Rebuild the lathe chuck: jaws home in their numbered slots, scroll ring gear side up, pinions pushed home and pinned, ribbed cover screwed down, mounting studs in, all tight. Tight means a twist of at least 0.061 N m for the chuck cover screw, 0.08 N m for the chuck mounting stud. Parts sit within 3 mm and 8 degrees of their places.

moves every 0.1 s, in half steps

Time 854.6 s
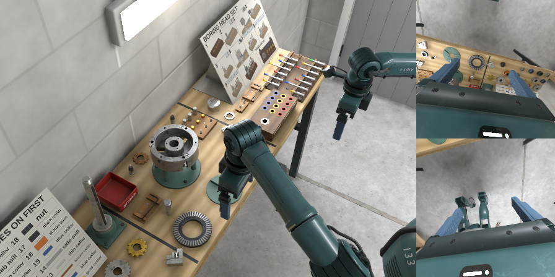C549 R594726458500600500550500587110e666688471 L516719390500600499451499413110e559685332

hold
hold
R504500506500502500500
R508498513502504501500
R515496520503506503500
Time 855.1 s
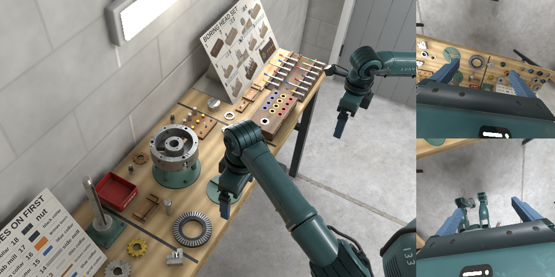C549 R595726460500600501551499586110e667689471 L516719390500600499451499413110e559685332

R523496527503510503500e532502500
R528496535503512503500e539502498
R534496539504512506500e544508502
R540500545504514506500e549514504
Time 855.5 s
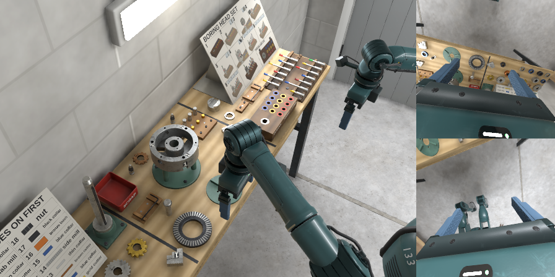C549 R602725468496600504559499581110e675690472 L516719390500600499451499413110e559685332

R546502547504516506500e554518503
R549504548502518507500e558522504
R553508549502518507500e559528505
R556516548500518506500e559536505
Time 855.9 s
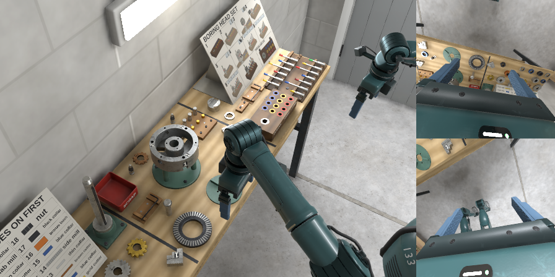C549 R613727479491599506569502572110e687695473 L516719390500600499451499413110e558685332

R555524544497516508500e559544507
R552530539497514508500e556552508
R547536535497514508500e549556510
R541544528496510507500e542562512
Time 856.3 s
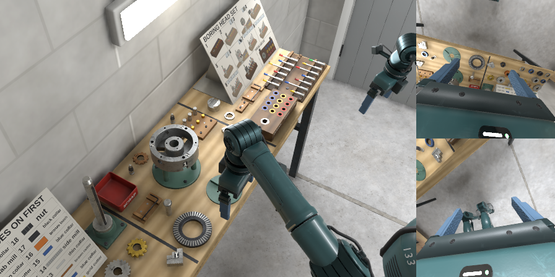C549 R625734487485599505576508564110e700707474 L516719390500600499451499413110e559685332

R531548521494506506500e534566513
R519552513494502506500e522570516
R507554504494500506500e511570518
R494554494494496506500e501574522
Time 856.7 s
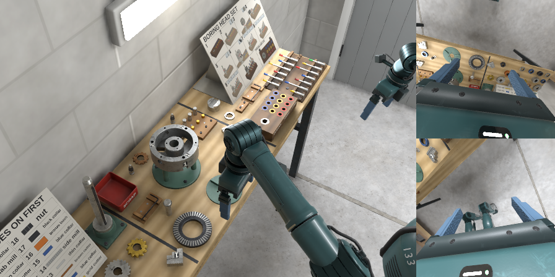C549 R628745488480598500576516563110e705722478 L516719390500600499451499413110e559685332

R482552485494490506500e492572523
R471548480497486508500e480562523
R463540473500484506500e466558525
R454534466503480505500e455556527
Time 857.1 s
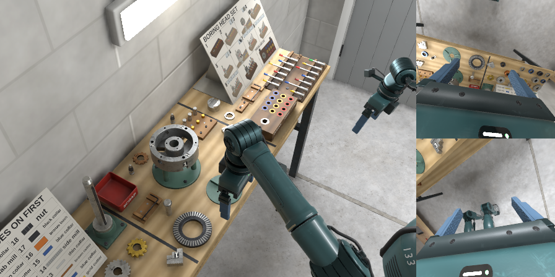C549 R620755483475597496568521571110e701737483 L516719390500600499451499413110e559685332

R451528463505478504500e448544525 Le499496497
R449520458507478504500e446534524
R448512453511476506500e440522522
R450508454513476504500e437512519
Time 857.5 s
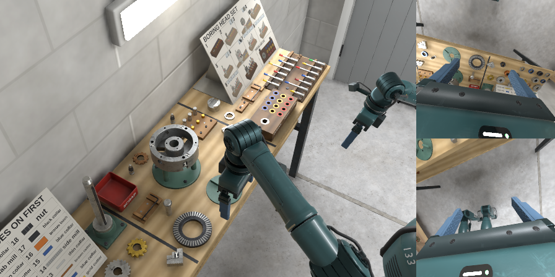C549 R609760474473596498553517583110e689745489 L516719390500600499451499413110e558684332

R450500454515476505500e437504517
R456496454515478505500e443492513
R460496455518478504500e442488510
R465494459520478504500e445484507
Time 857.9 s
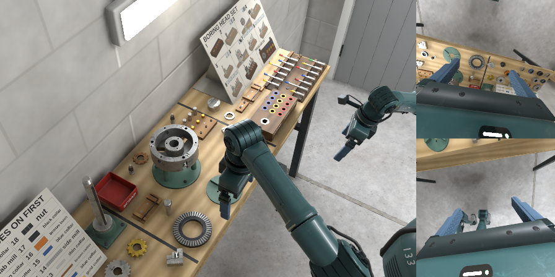C549 R599759464470595506538506592110e675744492 L516719390500600499451499413110e558685332

R470492463518480504500e451482507
R476492465518484504500e458478501
R480492470516486503500e462480500
R483492475514488503500e468482500
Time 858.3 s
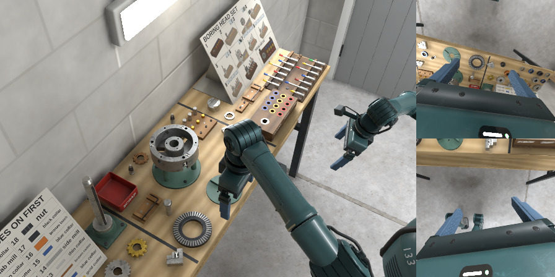C549 R594757457467593514526494596110e665740492 L516719390500600499451499413110e558685332

R485494480512490502500e475478498
R489496484512490502500e482480498
R494496487510492501500
R496498492
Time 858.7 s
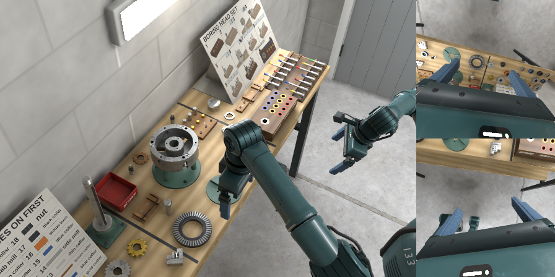C549 R592756454465592520520487597110e660736492 L516719390500600499451499413110e558685332

R497498497
R498498499500500500500
R500500500
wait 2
R500498500 L500498500
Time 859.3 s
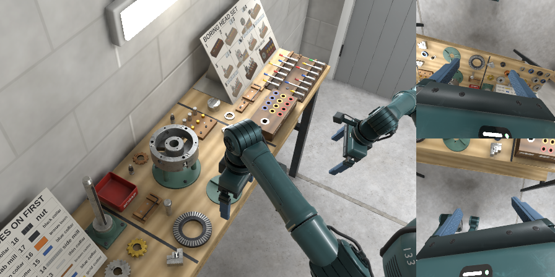C549 R592756454465591520520487597110e659736492 L516719390500600499451499413110e558685332

R500488500e502486501 L500488500e500488500
R500474500e502472501 L500476500e500474500
R500462500e502462501 L500462500e500462500
R500454500e500456500 L500452500e501458503
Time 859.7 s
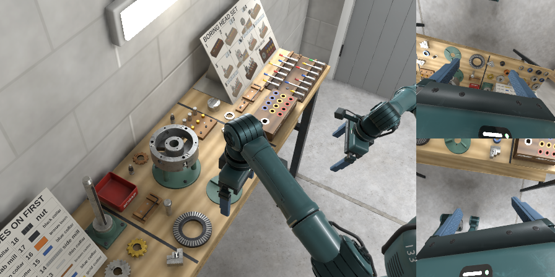C549 R592751454465591520520487597110e659731492 L516714390500600499451499413110e559680332

R500446500e498452499 L500446500e502458507
R501454498e498458499 L500454500e501460504
R500460500e500460500 L500460500e500460500
R500462500e502462501 L500462500e501460498
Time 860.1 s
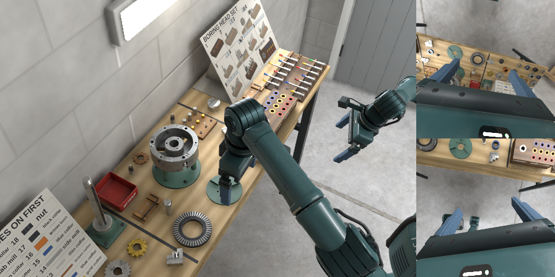C549 R592740453465592520520487597110e659721492 L516703390500600499451499413110e559671333

R500460500e502462501 L500462500e501460498
R500460500e500462500 L500462500e500460500
R500460500e500460500 L500460500e500460500
R500462500e502462501 L500462500e500460500
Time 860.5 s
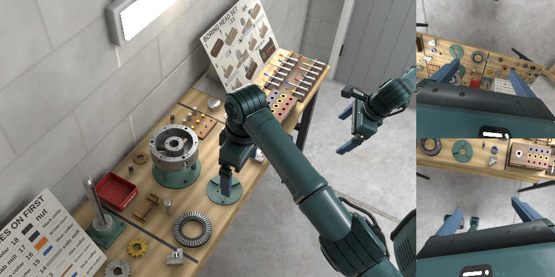C549 R592731453465592520520487597110e659712492 L516694390500600499451499413110e559662333

R500464500e502462501 L500462500e500460500
R500470500e504464501 L500468500e497460495
R500482500e504474501 L500482500e498468493
hold
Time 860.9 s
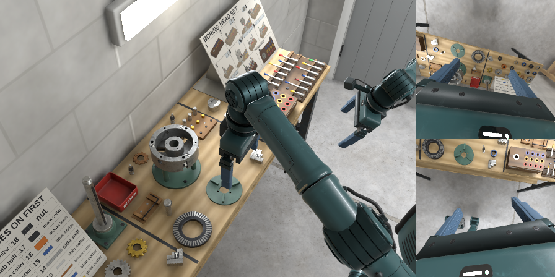C549 R592725453465591520520487597110e659704492 L516688390500600499451499413110e559654332

hold
hold
hold
hold
B502500500
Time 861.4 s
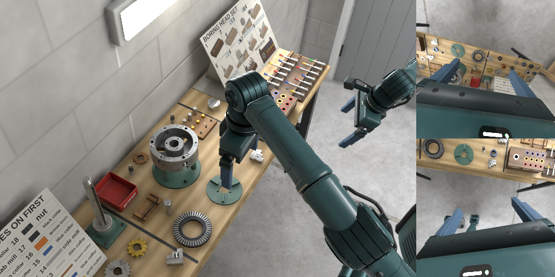C549 R592725453465591520520487597110e659704492 L516688390500600499451499413110e559653332

B509499500
B519497499
L497502503 B530495499
B539493498
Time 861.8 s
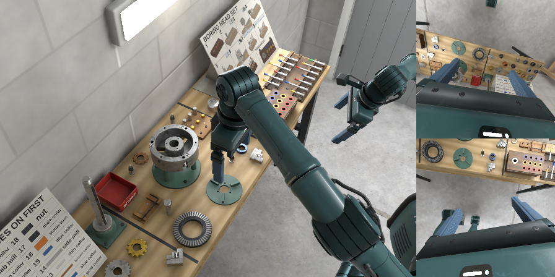C549 R586724458465591520520486597110e654704497 L510688395500600500451499413110e552653337

B548492498
B554491498
B560490498
B563489497
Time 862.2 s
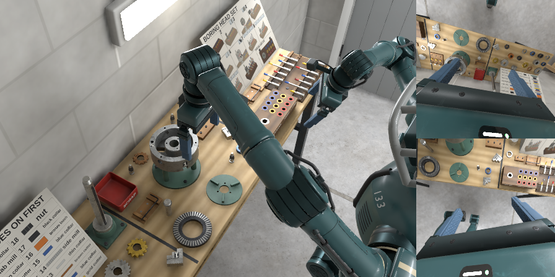C549 R568725474465591520521486597110e636704512 L492688411500600500450499413110e534653353

B564489497
B565489498
B563490498
B559490498
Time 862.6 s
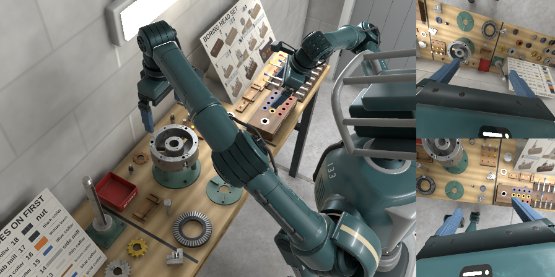C549 R546725493465592520521487597110e615704530 L469688431500600499449499414110e511653372

B553491498
B547492498
B539494498
B530495499
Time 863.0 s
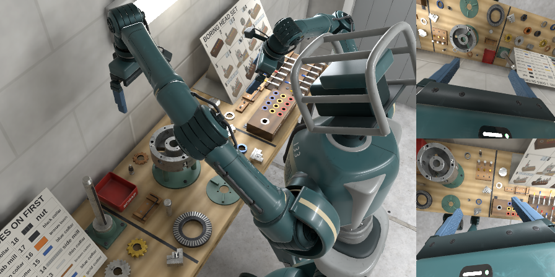C549 R530725507465592520522487597110e599704544 L453688446500600499449499414110e495653386

B519497499
B508499499
hold
hold
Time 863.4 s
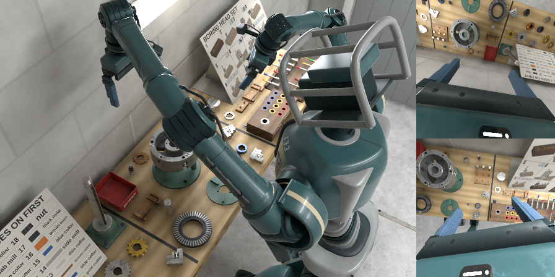C549 R527725510465592521522487597110e595704547 L449688449500600499449499414110e491653390

hold
hold
L503518491500494500460
L509538480500486500460e484502453
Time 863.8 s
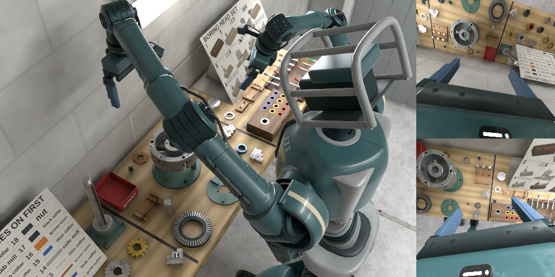C549 R527725510465592521522487597110e596704547 L450689448500600499450499413107e491653388

L514562465500478500460e472512427
L519584456500470500461e467520415
L523596449501464498500e466528411
L527600446501464498500e469536416
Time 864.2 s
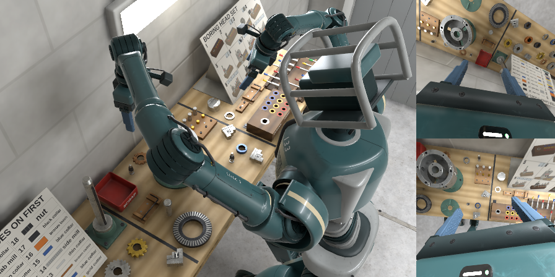C549 R527725510465592521522487597110e595704547 L454707439500600499470499405071e484657370

L527604444500464500500e469544422
L527606444500462500500e473548428
L525606443500462500500e476554433
L525606443501462498500e477562437
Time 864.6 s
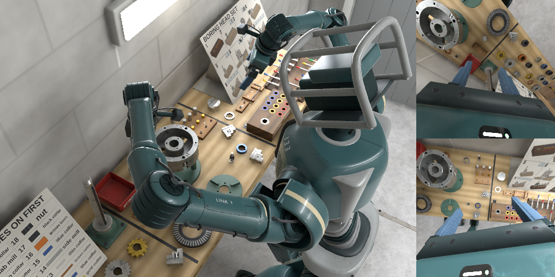C549 R527725510465592521522487597110e596704547 L460730426499600500498500400059e478668354

L525604445501462498500e482562441
L525606445498462499500e485568444
L527606444498462499500e489572446
L527604444500462500500e495574446
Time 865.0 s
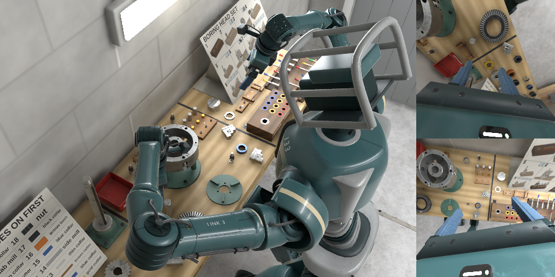C549 R527725510465592521522487597110e595704547 L465753414500600499526499404059e474683342

L525606443500462500500e499580447
L525604445500462500500e505584447
L525606445500462500500e513574449
L524602447500464500500e518568458
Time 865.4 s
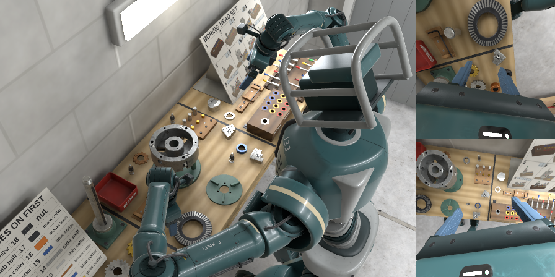C549 R527725510465592521522487597110e596704547 L471777402500600500553500415059e475700330

L522590453500468500500
L520574460500474500500
Re500498500 L514554471500480500500e515530480
L509536480500486500500
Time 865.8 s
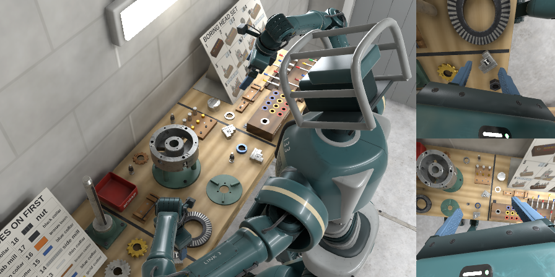C549 R527725510465591521522487597110e595705547 L475793393500600500569500428059e479710324

L503518491
hold
hold
hold
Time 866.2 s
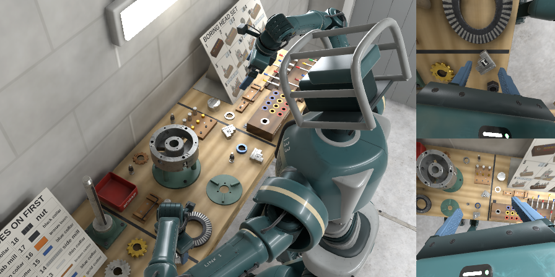C549 R527725510465591521522487597110e595705547 L476796392500600500571500430059e479711323

L503510499
L503524497
L503532497
L503534499500502500500
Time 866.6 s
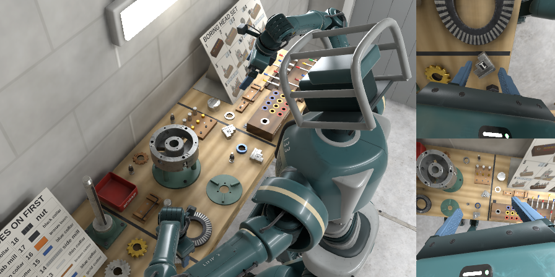C549 R527725510465591521522487597110e595705547 L477801391500600500571500430059e479712324

L500528500
L500522500
L500512500
L500504500
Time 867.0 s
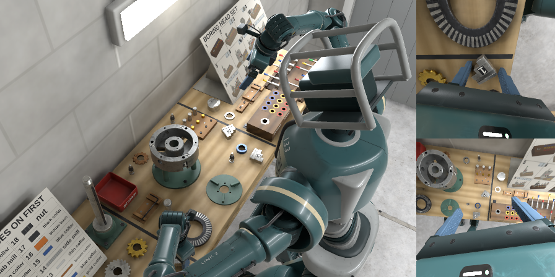C549 R527725510465592521522487597110e595705547 L477805391500600500571500429059e477714326

hold
L500500500500500500460
L500500500500500500460
L500500500500500500460
L500500500500500500460
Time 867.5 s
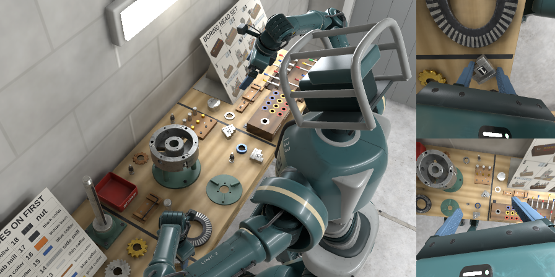C549 R527725510465592521522487597110e595705547 L477805391500600500571500429048e477714326

L500500500500500500490
L500500500500500500490
L500500500500500500490
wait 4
R498506493491514501460 L500482500
R495514484482532504460 L500464500500498500500
R491522470472552508460 L503452509503490497500
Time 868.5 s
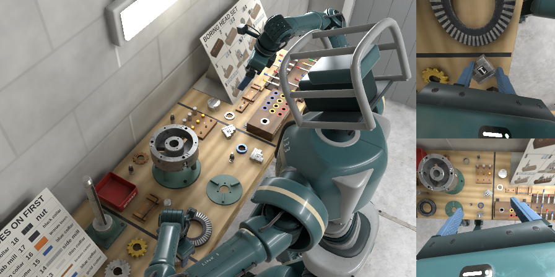C549 R526726508466592519534493594101e594705547 L477801391500600500571500430048e478713324

R490530461461568508460 L508450520508482494500
R487536456455582508460 L513458538514464490500
R486538453451588507460 L520470553518446485500
R485536451453590503468e473512497 L528474568521432475500e487496515
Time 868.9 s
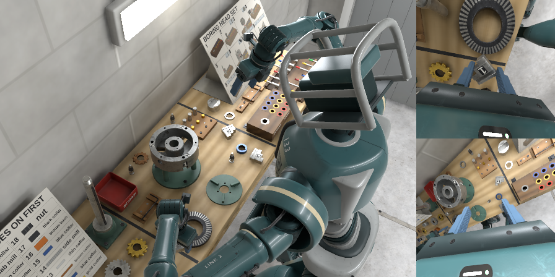C549 R523733499468594508579522557065e589708547 L479793399506599510587499451048e479712323

R485538451451592501500e476512496 L531472578523422468500e486494516
R487538451453592497500 L530472582521420463500
R487538451453594495500 L532474582518420458500
R485538451454594491500 L532474582516422453500
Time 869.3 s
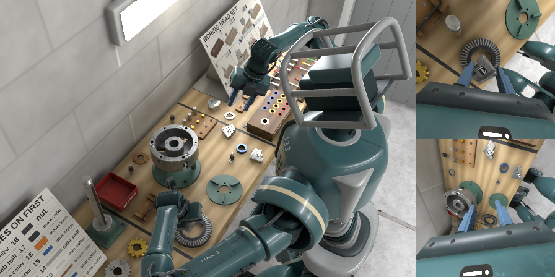C549 R520742488471596496594528483042e582712546 L487787416521592533597476507048e476711328

R485538451453592489500 L530472582513426449500
R486538453454592485500 L531472584511428442500
R486538453456592481500 L531472584509432440500
R487536451459592478500 L530474582507436435500e482514536
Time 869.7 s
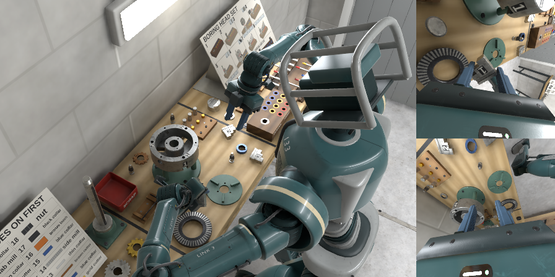C549 R517750478474595483560502420042e577718544 L494781434533578554562439550048e472715334

R487536451460592476500 L532472582504440432500
R486538453458590473500 L530474580501444429500
R486536453459588472500 L529474577499450428500
R487530458467576472500e479524487 L525478570499460434500
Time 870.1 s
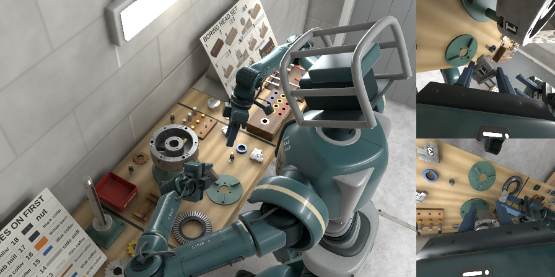C549 R514759467477593470494468405042e572726541 L500776452543557570498423564048e468719343

R491526465473564474500 L521482558498468442500
R493518477479546480500 L516486541497478457500
R495512484485530487500 L511490529499486472500
R499506491494516494500 L506494515501494485500
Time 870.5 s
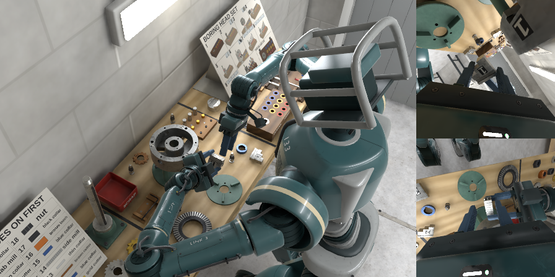C549 R512763461478591464455458421042e569730539 L504773462546543577462431562048e467725349

hold
hold
R500500500
hold
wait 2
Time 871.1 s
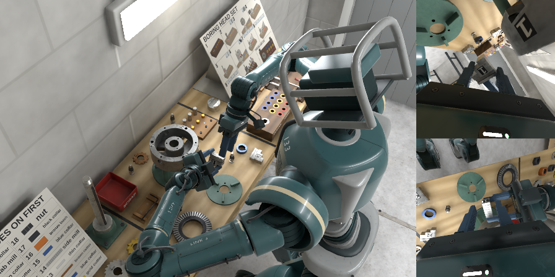C549 R512763461478591464453458422042e569730539 L504773462547542578460432561048e467726349

L503498499
hold
hold
hold
R497514495
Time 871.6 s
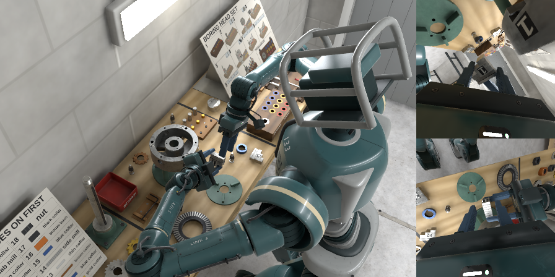C549 R512763461478591464453458422042e569730539 L505772462547542578460432561048e467726349

R493526489498500499500
R492532487
R491532489 L500500500
R493530489
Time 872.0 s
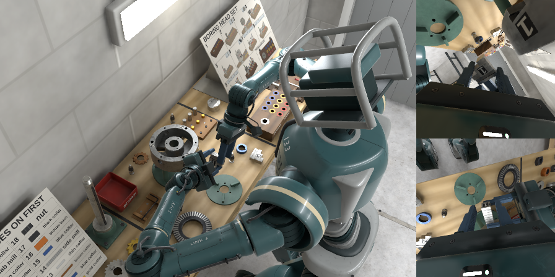C549 R510770458479590463453457423042e568734537 L505772462547542578460432561048e467726349

R495524490499500502500
R496514494
hold
R500500500
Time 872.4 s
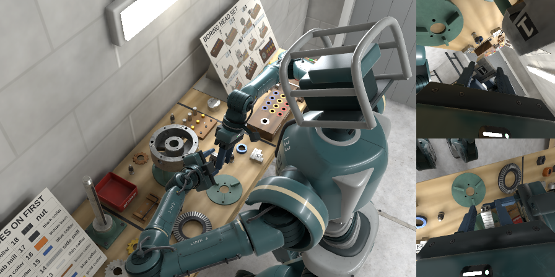C549 R509773457478590463454457423042e567736536 L505773462547542578460432561048e467726349

R502500501500500500460
R502500501500500500460
R500500500500500500460
R500500500500500500467
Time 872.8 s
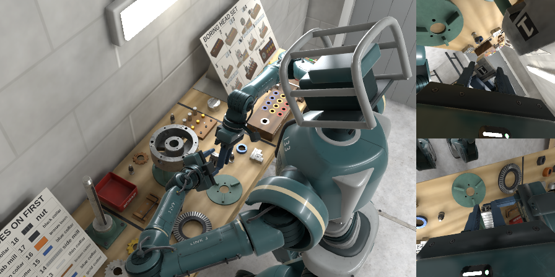C549 R509773457478590463454456423021e567736536 L505773462547542578460432561048e467726349

hold
R500498500
hold
hold
R500500500
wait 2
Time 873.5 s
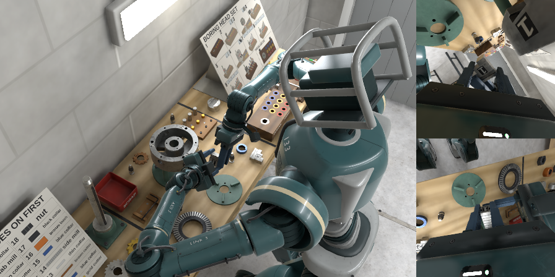C549 R509773457478590463454457422020e567736536 L505773462547543577460432561048e467726349

L500500500500500500515
hold
hold
hold
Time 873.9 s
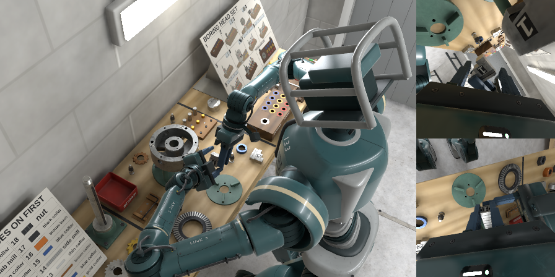C549 R509773457478590463453457423020e567736536 L505773462547543577460432562063e467726349

L496496492
L488488479
L481482462499500504500
L475480448494502511500
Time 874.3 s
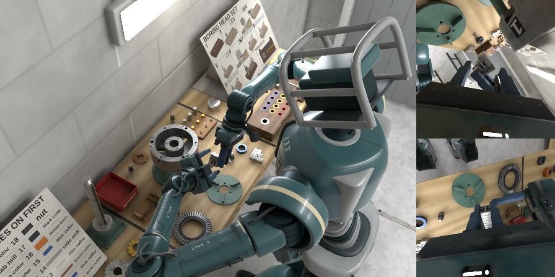C549 R509773457478590463454457423020e567736536 L501770456546544577462432562063e469724344

L470480431486508523500
L467480415475514538500
R491496495504506495500 L466482404467520548500
R477496488509516486500 L465484398464524551500
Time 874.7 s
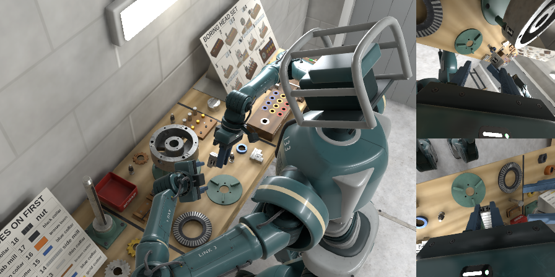C549 R508773456480592465449460424020e566736535 L494765437537570561490437577063e473711332

R453494476518528478500 L464484393461526548500
R432490465527544469500 L464484393460530546500
R425490460532550468500 L463484395458532545500
R430492462530546472500 L461484396454532542500e515476482
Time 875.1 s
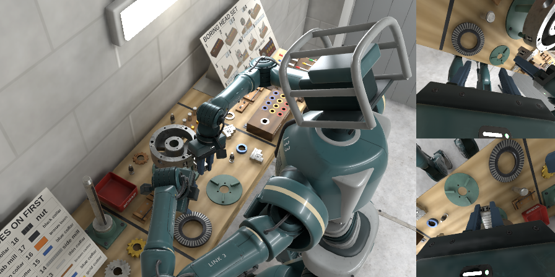C549 R493772449494599489421488440020e542730519 L486762414518594530526466590063e479704324

R448500472525536481500 L465484404456532536500e511476491
R469512485516522491500 L472486419461528527500
R487516496507510498500 L479488436470522520500
R496508499502504501500 L485492457478516514500
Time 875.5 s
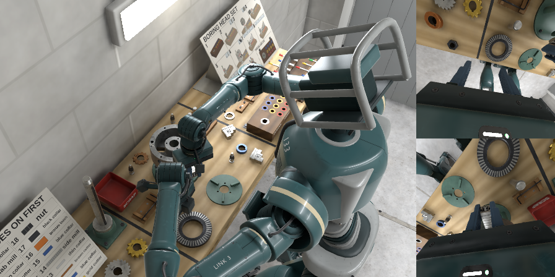C549 R487774446500600499413500451020e532727506 L480759399504600506546493589063e482701321

L492496474487510508500
L497498489492504504500
hold
hold
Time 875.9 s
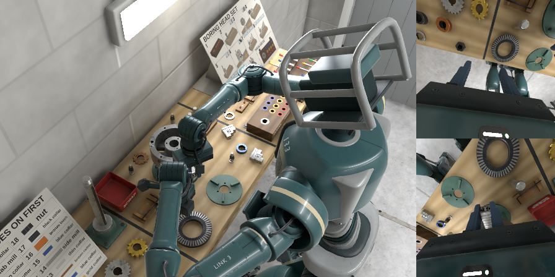C549 R487774446500600499413500452020e532727506 L479759396500600500550500587063e482701321

R499518502
R497538503502500501500
R496550507
R495550509504500501500
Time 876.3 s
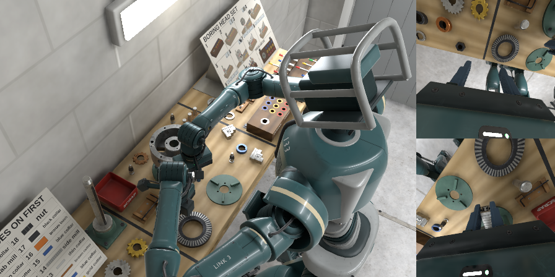C549 R487783447500600500413500451020e533731506 L479759396500600500550500587063e482701321

R494534513
R491512516
R490502518
R491498514
